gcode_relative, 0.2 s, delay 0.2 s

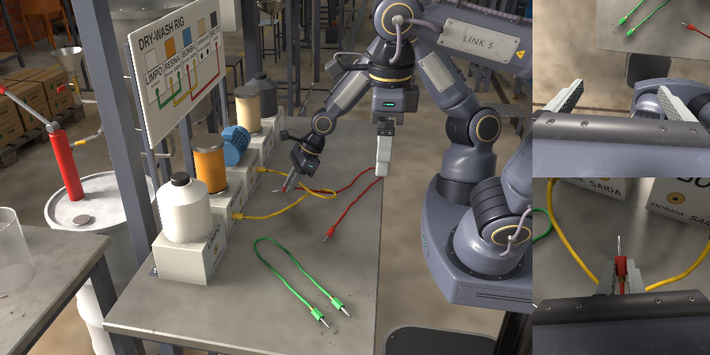R 555 -87 909, 43 19 -88, 40 -91 0, 16. L 308 323 1259, 0 0 -100, 0 -100 0, 110. Base. Camera 329 1026 1623, 22 -83 -51, -97 -23 -5

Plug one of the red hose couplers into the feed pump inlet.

T1 G91 G1 X13.3 Y-12.2 Z-0.8 A0.0 B0.1 C-6.9 S0.1
